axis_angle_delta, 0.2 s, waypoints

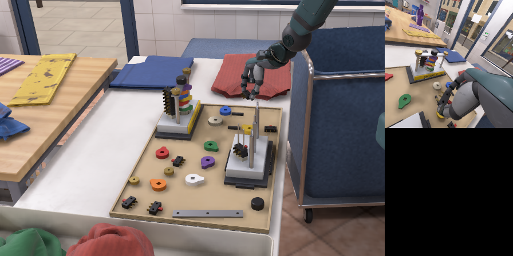R 222 -489 168, 30 -4 -95, -12 -99 0, 20, tips 15 23 124, 16 72 125, 7 45 64. Base. Camera 932 547 805, -38 -77 -52, -88 48 -5

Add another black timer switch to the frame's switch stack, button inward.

position: 4.1 4.5 2.4; rotation: 0.01 -0.04 1.00 5.8; gripper: 0.5; thumb: 0.1 1.0 -0.2; index: 0.1 -1.0 -0.2; middle: 0.0 0.0 0.0
base: 0.0 0.0 0.0
